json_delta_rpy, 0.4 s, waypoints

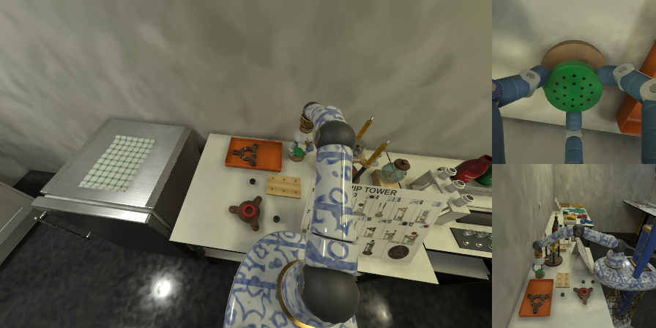R 678 -19 46, 1 1 -100, 30 95 1, 51, tips 0 -34 146, 29 16 146, -29 16 146. Base. Head 8 53. Camera 13 161 775, 59 8 -80, 14 -99 0

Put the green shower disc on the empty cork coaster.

{"arm": {"position": {"x": 0.2, "y": 0.1, "z": -7.0}, "grip": 0.26, "thumb": {"thumb_x": 0.0, "thumb_y": 12.8, "thumb_z": -3.6}, "index": {"index_x": -16.0, "index_y": -10.0, "index_z": -6.0}, "middle": {"middle_x": 17.0, "middle_y": -8.0, "middle_z": -6.0}}, "base": {"forward": 0.0, "left": -0.1, "turn_left": 0.0}}
